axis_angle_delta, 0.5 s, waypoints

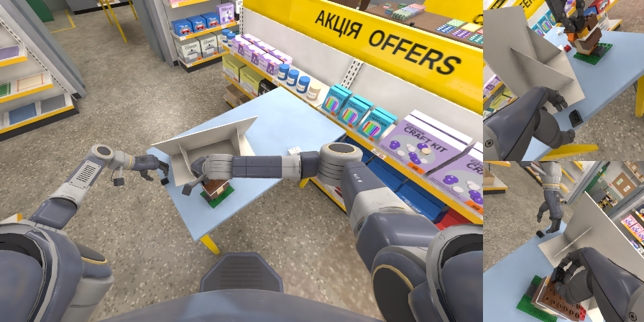R 426 147 905, 0 0 -100, 72 69 1, 14, tips 16 33 123, 26 74 127, 5 48 117, -10 43 56, -22 42 51. L 487 375 821, 0 0 -100, -49 87 0, 46, tips 15 -16 124, 23 -78 125, 6 -77 125, -10 -40 66, -21 -39 60. Base. Head 0 56. Camera 104 2 1512, 56 0 -83, 0 -100 0

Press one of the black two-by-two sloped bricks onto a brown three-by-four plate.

right position: -0.3 -0.3 1.2; rotation: -0.83 0.52 -0.21 0.8; gripper: 4.5; thumb: -0.1 -1.6 0.1; index: -0.1 0.8 -0.1; middle: 0.1 2.5 0.7; ring: 0.0 -0.3 0.5; little: 0.0 -0.2 0.4
left position: 0.0 0.0 0.1; rotation: 0.02 0.08 -1.00 0.9; gripper: 4.6; thumb: 0.0 0.0 0.0; index: 0.0 0.0 0.0; middle: 0.0 0.0 0.0; ring: 0.0 0.0 0.0; little: 0.0 0.0 0.0
base: 0.0 0.0 0.0
